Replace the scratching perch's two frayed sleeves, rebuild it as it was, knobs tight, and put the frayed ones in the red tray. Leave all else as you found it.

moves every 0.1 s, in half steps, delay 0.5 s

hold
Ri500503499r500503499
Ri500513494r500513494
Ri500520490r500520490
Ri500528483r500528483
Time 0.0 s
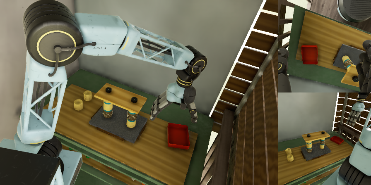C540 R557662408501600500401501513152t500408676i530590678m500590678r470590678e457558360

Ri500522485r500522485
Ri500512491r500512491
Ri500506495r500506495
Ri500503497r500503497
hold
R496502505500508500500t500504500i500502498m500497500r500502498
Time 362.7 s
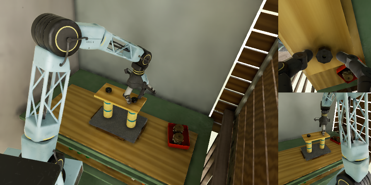C540 R517701475500600500565500576051t500462676i530624657m500536678r470625657e446579401

R500500500500408500500
R500500500501408502500
R500498500500408500500
R500498500500408500500
R500500500500406500500i500500499
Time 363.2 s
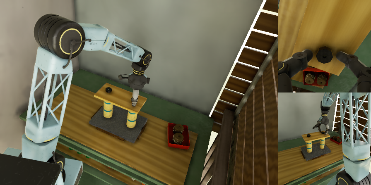C540 R517701475500600500488500599051t500462676i530624657m500536678r470625657e449579398

R502500499501408502500
R500500500502410499500i500501499
R500500500502412499500i500503497
R498500501500412500500i500503497
R500500500500412500500i500503497
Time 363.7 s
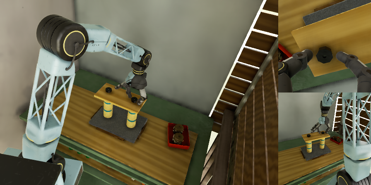C540 R517701475500600500419500559051t500462676i530624657m500536678r470625657e452579396

R500500500500434500500t500504500m500497500e502500499
R499500498500472500500t500507500m500493500
R500500500500500500500t500510500m500490500
R500500500500508500500t500512500m500489500
R500498500500508500500t500512500m500489500
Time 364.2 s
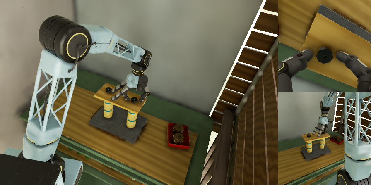C540 R517701475500600500401500483051t500462676i530620661m500536678r470625657e454579394

R498498501500508500500t500502499m500497499r500499501
R500500500500528500500t500511495i500502499m500482493r500496504
R500500500500558500500t500520491i500498502m500467485r500493506
R500500500500582500500t500525489i500494505m500463482r500491507
R500498500500590500500t500526489i500492506m500461481r500490507
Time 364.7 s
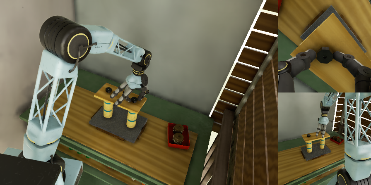C540 R517701475500600500406500466032t500472676i530620661m500527678r470625657e454579394

R500498500500590500500i500492506m500462482r500494505
R500498500500590500500i500493505r500498502
R500498500500590500500i500493505
R500498500500592500500
R500498500500592500500i500497502r500499500
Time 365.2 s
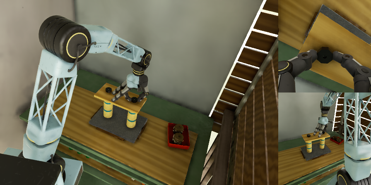C540 R517701475500600500400500509028t500473675i530617664m500525677r470614666e452579395

R500498500500594500500i500500499
R500498500497592500500
R501498502498592501500t500525490i500499500
R501498502500592500500i500493504
R500498500500594500500
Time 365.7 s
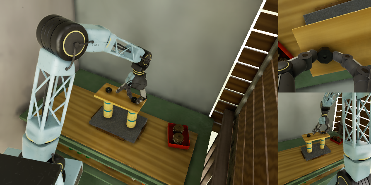C540 R517702475500600500438500578028t500474675i530607671m500525677r470607671e450579397

R500498500499594498500
R501498502500592500500
R500498500500592500500
R500498500498592501500e483504518
R500498500498594501500
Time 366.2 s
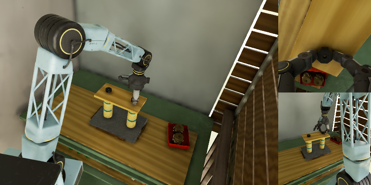C540 R517702475500600500514500599028t500473675i530603673m500525677r470602674e447579400

R500498500500594500500
R500498500500592500500
R500498500498592501500
R500498500498592501500
R500498500500594500500
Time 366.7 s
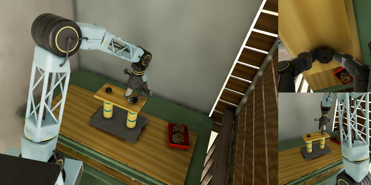C540 R517702475500600500582500557028t500473675i530600675m500525677r470602674e443580403

R500498500500594500500
R500498500498594501500
R500498500498594501500
R500498500500596500500
R500498500500598500500
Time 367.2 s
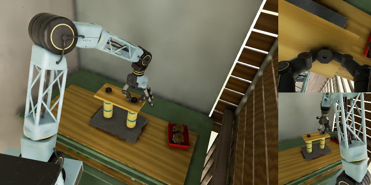C540 R517702475500600500598500479028t500473675i530600675m500525677r470602674e440581406

R500498500500600500500e472512529
R500498500498600501500
R500498500500590500500
R500500500500474500500
hold
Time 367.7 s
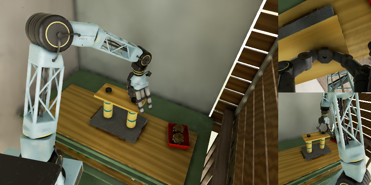C540 R517702475500600500551500414028t500473675i530600675m500525677r470602674e435582411

hold
hold
hold
R500500500500500500500t500516495i500499500m500476491r500504498
R500500500502500499500t500503499i500499500m500495499r500501500
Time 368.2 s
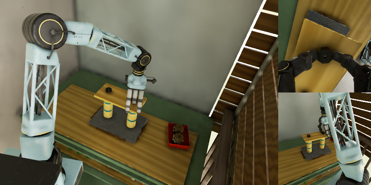C540 R517702475500600500511500401028t500473675i530600675m500525677r470602674e432583413

Rt500499500i500501500m500500501
R499498498i500501500m500501500
R500488500500498500500t500499500
R499474498t500501499m500499499
R499454498t500498500i500504497m500501500r500506497
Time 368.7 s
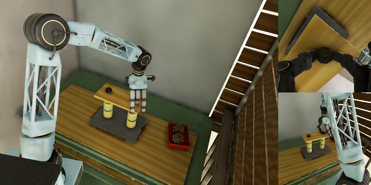C540 R517702475500600500519500402029t500473675i530599675m500525677r470603674e433583413

R496442495t500494500i500510494m500505500r500510494
R488432484t500490500i500515491m500509500r500510493
R477428470t500488500i500516489m500512500r500515489
R469426456t500487500i500512491m500512500r500514489
R461434449t500489500i500509492m500510500r500512491
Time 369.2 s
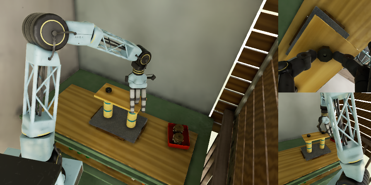C540 R517698475501600500520500402032t500472675i530600675m500527678r470600675e432582410

R461444449i500509492r500507494
R464452452i500508493r500504497
R473462465i500503497r500502498
R483474478i500505496
R493488490i500504496
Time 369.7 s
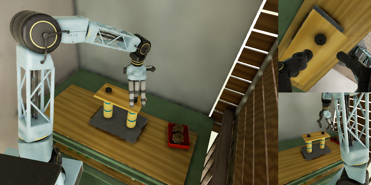C540 R512681469501600501520501402059t500458675i530616664m500541678r470619662e430575391

Ri500505496
R500500500i500505496
Ri500503497
hold
Ri500501499
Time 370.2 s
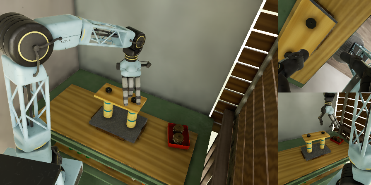C540 R505671459501600501520501402068t500453675i530621661m500545678r470624657e433572373

R498500501i500503497
R498500501
hold
hold
hold
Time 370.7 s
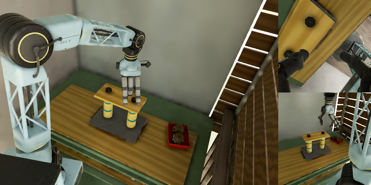C540 R505671459501600501520500402068t500453675i530622659m500545678r470625657e432572373

hold
hold
hold
hold
hold
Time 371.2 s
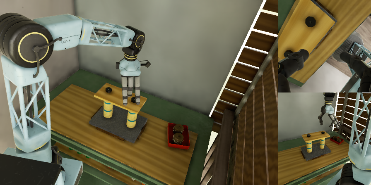C540 R505671459501600501520500402068t500453675i530622659m500545678r470625657e432572373

hold
hold
hold
hold
hold
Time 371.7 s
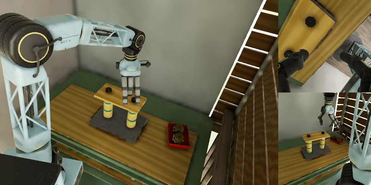C540 R505671459501600501520500402068t500453675i530622659m500545678r470625657e432572373

done
